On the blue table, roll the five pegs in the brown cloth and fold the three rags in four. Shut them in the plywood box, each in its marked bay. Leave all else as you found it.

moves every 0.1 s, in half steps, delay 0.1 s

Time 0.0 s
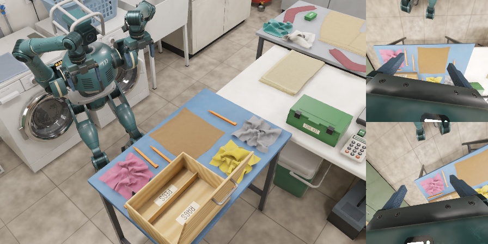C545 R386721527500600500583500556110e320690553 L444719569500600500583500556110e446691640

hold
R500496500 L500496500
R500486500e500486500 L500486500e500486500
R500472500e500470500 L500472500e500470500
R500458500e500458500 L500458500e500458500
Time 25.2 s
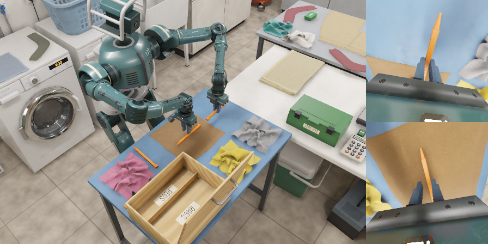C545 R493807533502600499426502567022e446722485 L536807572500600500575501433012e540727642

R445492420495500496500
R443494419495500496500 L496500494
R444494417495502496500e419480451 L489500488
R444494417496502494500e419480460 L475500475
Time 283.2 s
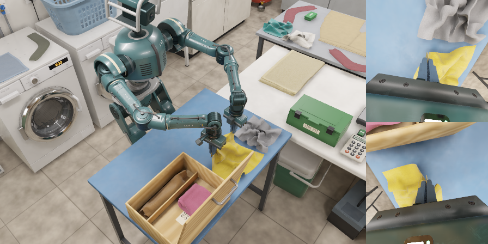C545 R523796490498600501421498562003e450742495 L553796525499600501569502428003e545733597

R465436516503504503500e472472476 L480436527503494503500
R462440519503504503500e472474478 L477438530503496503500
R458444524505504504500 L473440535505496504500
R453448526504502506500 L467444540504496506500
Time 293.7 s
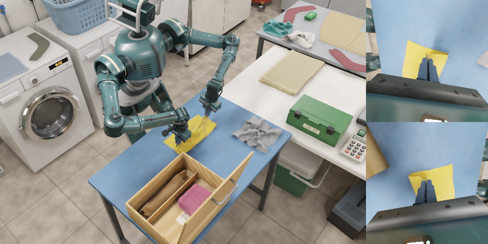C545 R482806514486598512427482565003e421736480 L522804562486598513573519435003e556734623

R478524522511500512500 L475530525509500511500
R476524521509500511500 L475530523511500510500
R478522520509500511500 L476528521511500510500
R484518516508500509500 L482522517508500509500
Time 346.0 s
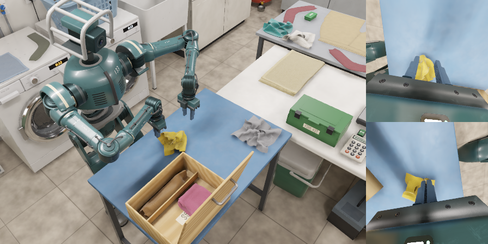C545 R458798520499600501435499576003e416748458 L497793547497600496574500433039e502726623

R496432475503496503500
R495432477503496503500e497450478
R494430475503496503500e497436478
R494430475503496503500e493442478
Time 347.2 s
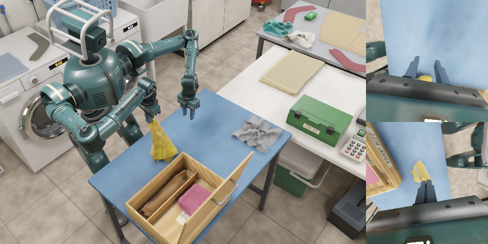C545 R452755503492599507430489570003e408714444 L497793547497600496574500433039e502725623

R483436469503496503500e468450489
R484434467503496503500e465442492
R483436469503496503500e464446494
R483440469503498503500e463448496
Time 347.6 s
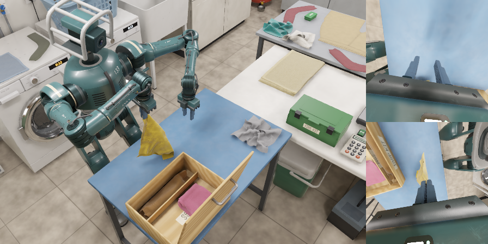C545 R449742497490599509428486568003e401704442 L497793547497600496574500433039e502725623

R486448474503498503500e468454500
R488458479e477468500
R492472487501498503500e487484500
R495484490
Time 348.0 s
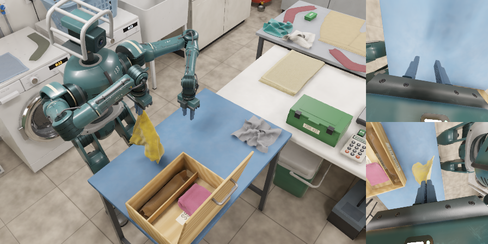C545 R446731491488599511427484566003e395694441 L497793547497600496574500433039e502725623

R499492496
hold
hold
R500500500
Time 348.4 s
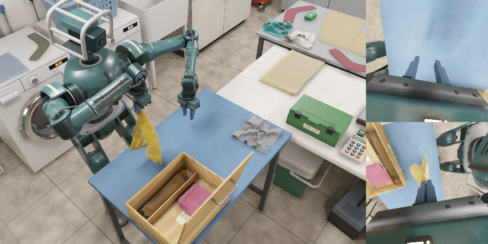C545 R446728490487598511427483566003e394694441 L497793547497600496574500433039e502725623

hold
hold
hold
hold
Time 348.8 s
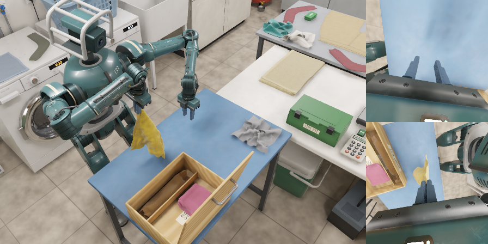C545 R445728490487598511427483566003e394694441 L497793547497600496574500433039e502725623

hold
hold
hold
hold
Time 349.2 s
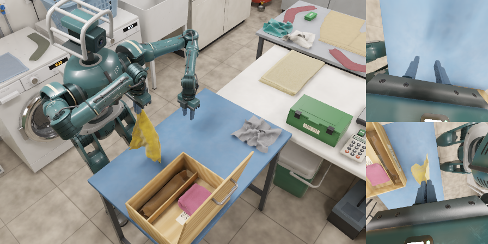C545 R445728490487598511427483566003e394694441 L497793547497600496574500433039e502725623

hold
hold
hold
hold
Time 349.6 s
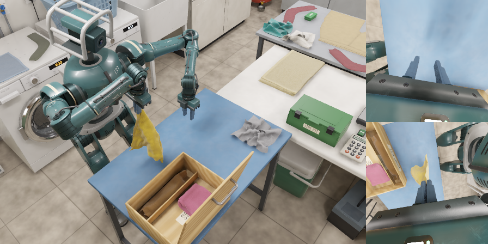C545 R446728490487598511427483566003e394694441 L497793547497600496574500433039e502725623

hold
hold
hold
hold
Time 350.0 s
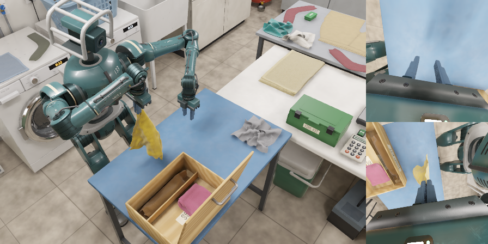C545 R446728490487598511427483566003e394694441 L497793547497600496574500433039e502725623

hold
hold
hold
hold
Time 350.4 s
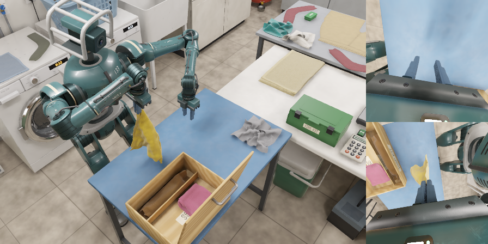C545 R446728490487598511427483566003e394694441 L497793547497600496574500433039e502725623

hold
hold
hold
hold
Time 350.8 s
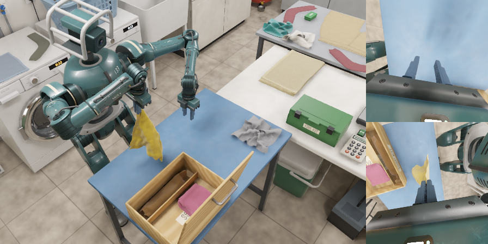C545 R446728490487598511427483566003e394694441 L497793547497600496574500433039e502725623

hold
hold
hold
hold
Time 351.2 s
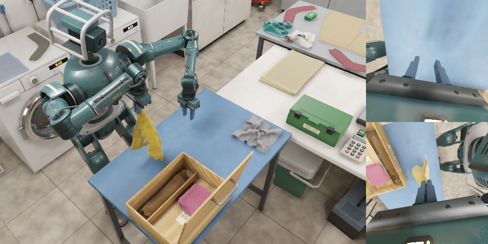C545 R446728490487598511427483566003e394694441 L497793547497600496574500433039e502725623

hold
hold
hold
hold
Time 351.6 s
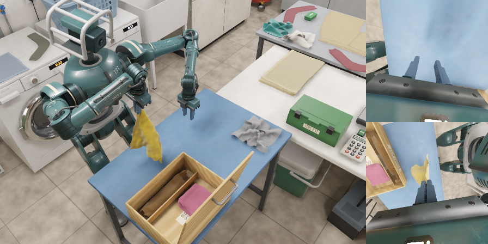C545 R446728490487598511427483566003e394694441 L497793547497600496574500433039e502725623

hold
hold
hold
hold
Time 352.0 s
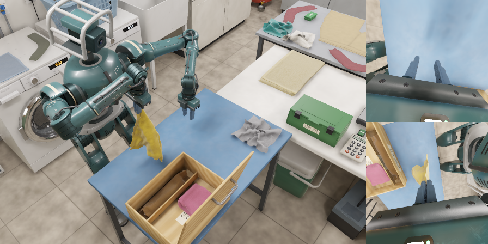C545 R446728490487598511427483566003e394694441 L497793547497600496574500433039e502725623

hold
hold
hold
hold
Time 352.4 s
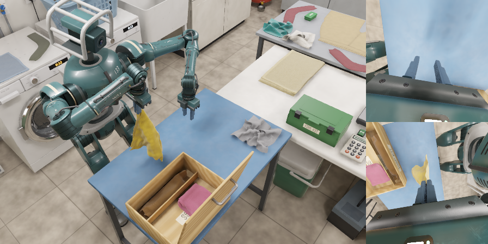C545 R446728490487598511427483566003e394694441 L497793547497600496574500433039e502725623

hold
hold
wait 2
R500500500500502500500
R501500503500504500500
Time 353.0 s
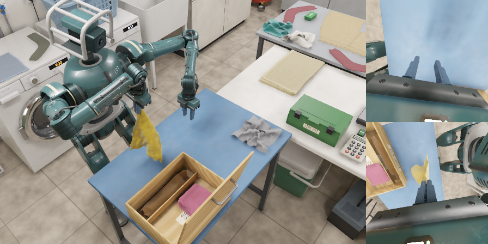C545 R446728490487598511427483566003e394694441 L497793547497600496574500433039e502725623

R504498506499510502500
R506498508499516504500
R509496511497520503500
R508496513497524503500
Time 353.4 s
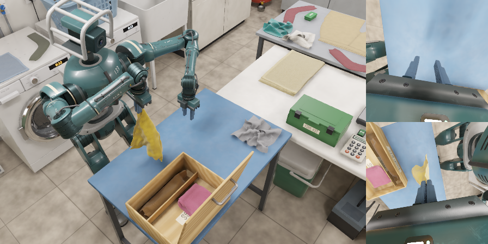C545 R446728491486598512432482571003e395693442 L497793547497600496574500433039e502725623

R509496516497526503500
R509496516499526504500
R509496516498526506500
R509496516498528506500
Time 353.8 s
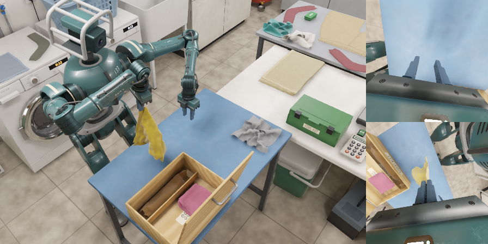C545 R448727494486598512446482582003e397691445 L497793547497600496574500433039e502725623

R511496517497528503500
R512496515497528503500e505482516
R510496514496528505500
R509496516496528505500
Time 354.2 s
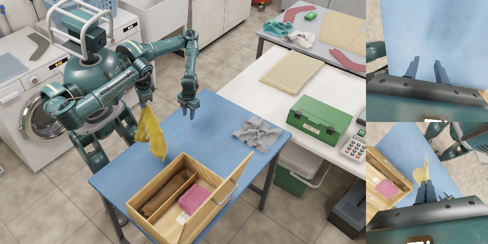C545 R450726497486598513464483592003e399688448 L497793547497600496574500433039e502725623

R511496517497526503500
R511496517499526504500
R509496516498528506500
R509498516496528505500
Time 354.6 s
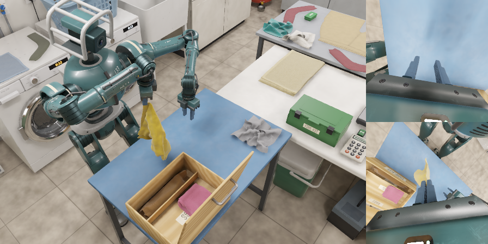C545 R452726501485598513483484597003e400685451 L497793547497600496574500433039e502725623

R511498517496526505500
R513498519497526503500
R513498519497528503500
R513500519496528505500e509486522
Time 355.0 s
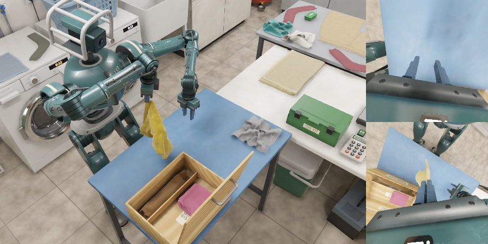C545 R455725504484598514503487599003e402684455 L497793547497600496574500433039e502725623

R513500519498528506500e511486523
R514500520498526506500
R514500520496526505500
R514500520496528505500
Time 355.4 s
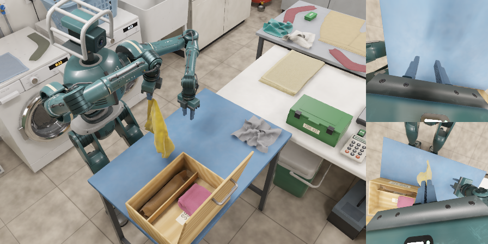C545 R457725508483598515523489597003e404681459 L497793547497600496574500433039e502725623

R513500519496528505500
R513500517496528505500
R513500519496526505500
R514500520496526505500
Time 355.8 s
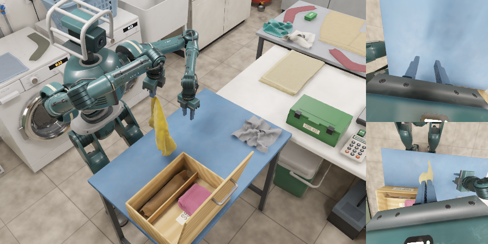C545 R460725512483597515542494591003e407680463 L497793547497600496574500433039e502725623

R513500519496526505500
R513500517497526503500e507490523
R509500516497522503500e506490521
R508500513499518504500e505494516
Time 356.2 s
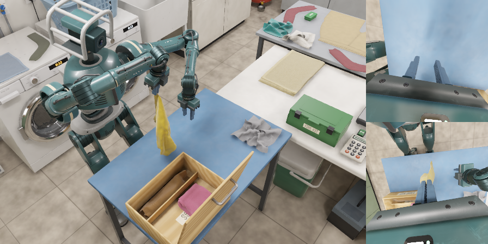C545 R463725516482597515558498581003e409679468 L497793547497600496574500433039e502725623

R506500508499512502500
R505500504500508500500
hold
hold
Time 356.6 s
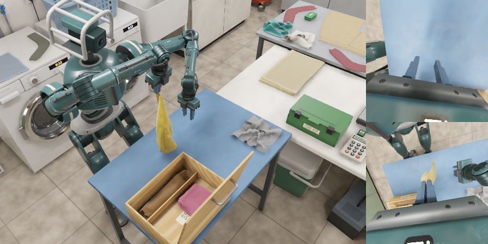C545 R464725518483597516566499575003e410678470 L497793547497600496574500433039e502725623

hold
R500500500
hold
hold
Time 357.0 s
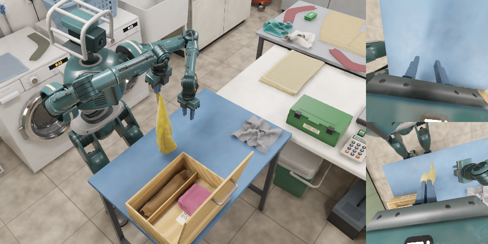C545 R464725518483597516566499575003e410678470 L497793547497600496574500433039e502725623

hold
hold
hold
hold
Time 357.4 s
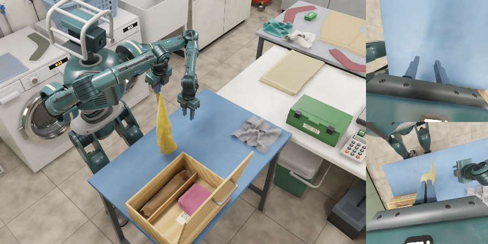C545 R464725518483597516566499575003e410678470 L497793547497600496574500433039e502725623

hold
hold
hold
hold
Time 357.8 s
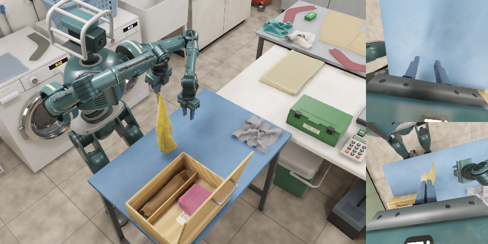C545 R464725518483597516566499575003e410678470 L497793547497600496574500433039e502725623

hold
hold
hold
hold
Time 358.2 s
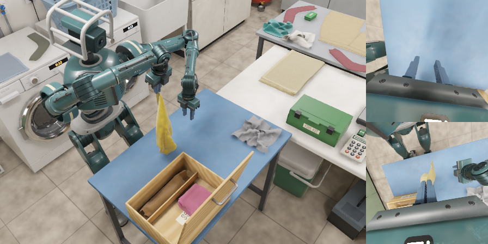C545 R464725518483597516566499575003e410678470 L497793547497600496574500433039e502725623

R500500500499500502500
hold
hold
hold
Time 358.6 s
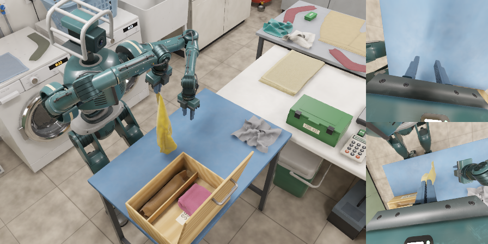C545 R464725518482597516566500575003e410678471 L497793547497600496574500433039e502725623

hold
R499504497
R496508494
R490516486
R486524480
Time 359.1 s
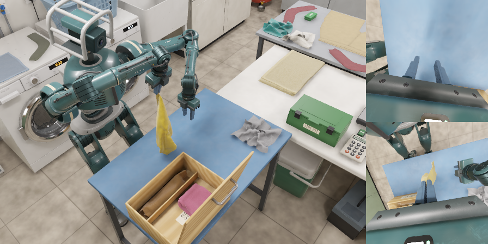C545 R463726518482597516566500575003e410678470 L497793547497600496574500433039e502725623

R482530477
R481532475
R481534470498502499500
R477536467
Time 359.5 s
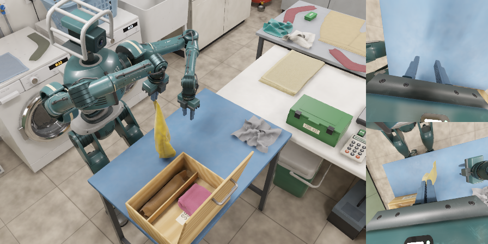C545 R460733513482597516566500575003e407680464 L497793547497600496574500433039e502725623

R477538467498500499500
R478538465e477506469
R478540465498500499500
R478538465
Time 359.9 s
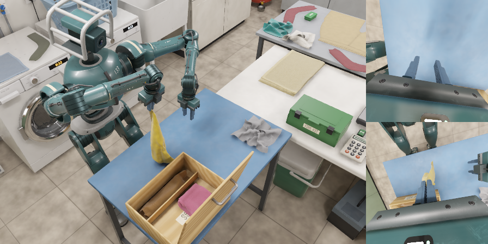C545 R455741505483597515567501575003e403682457 L497793547497600496574500433039e502725623

R478538465499500497500
R478538465499500497500
R479538463
R481538464496500499500
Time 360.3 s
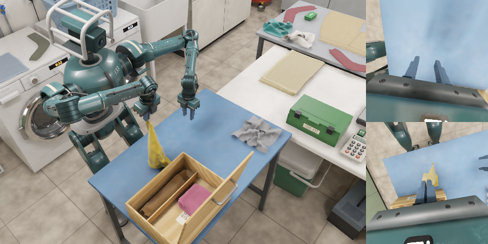C545 R451749498484598514567500575003e398684450 L497793547497600496574500433039e502725623

R481538462497500497500e476508477
R484536461497500497500
R484536459495500496500
R484536461495500496500
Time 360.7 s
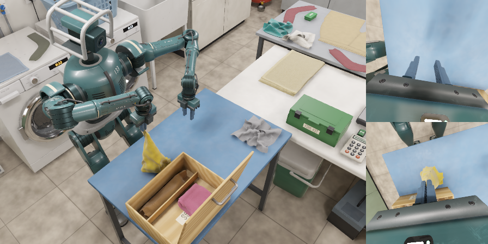C545 R447757490486598512567500575003e393686445 L497793547497600496574500433039e502725623

R484536459495500496500
R484538459498500495500
R486538459497500497500
R486538459497500497500
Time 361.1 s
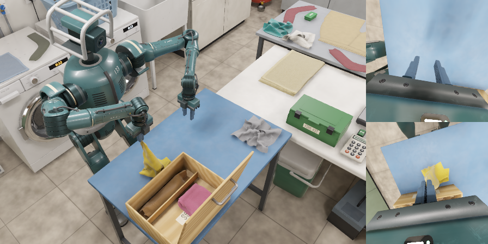C545 R444764482489599509566500575003e388690440 L497793547497600496574500433039e502725623

R484536459495500496500e475510485
R484536459496500494500e474510485
R488532456496500494500e475510485
R490532454495500496500
